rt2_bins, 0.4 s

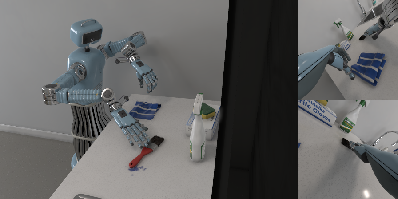R 602 -509 -13, 4 -2 -100, 82 -56 4, 55, tips 57 140 61, 29 204 86, 5 219 90, -20 206 87, -45 175 76. L 570 -220 113, 0 0 -100, -82 58 0, 60, tips 16 -51 128, 25 -128 127, 7 -127 127, -11 -128 123, -27 -131 106. Camera 1051 -1419 758, -32 81 -49, 95 32 -8

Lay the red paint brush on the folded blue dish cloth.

0 112 138 152 128 128 128 129 128 128 128 128 128 128 128 127 129 128 128 128 128 128 128 128 128 128 128 128 128 113 128 128 128 128 128 128 128 128 128 128 128 128 128 128 128
